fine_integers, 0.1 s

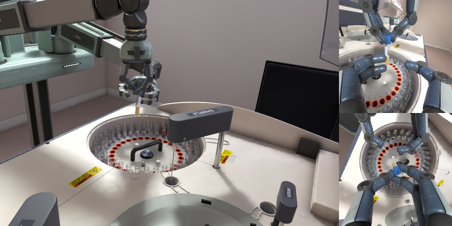R 695 -80 132, 4 7 -100, 78 63 7, 0, tips 0 -9 144, 12 15 148, -12 -3 141. L 662 -51 90, 34 -93 -13, -93 -35 9, 34, tips 0 26 129, 12 -25 131, -12 -25 131. Camera 1134 -691 388, -43 81 -40, 86 50 8
69537,-8008,13207,13495,28303,1248,0,0,-865,14375,1152,1454,14758,-1151,-290,14140,66159,-5082,9049,16080,-10174,13141,3396,0,2645,12927,1152,-2462,13086,-1151,-2461,13086

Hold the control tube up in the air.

69841,-14915,13614,13617,28241,1519,0,0,1142,13229,1152,-1157,13544,-1151,-991,13726,67991,-12063,8677,14221,-10734,13851,3421,0,2651,12925,1151,-2496,13130,-1152,-2496,13130
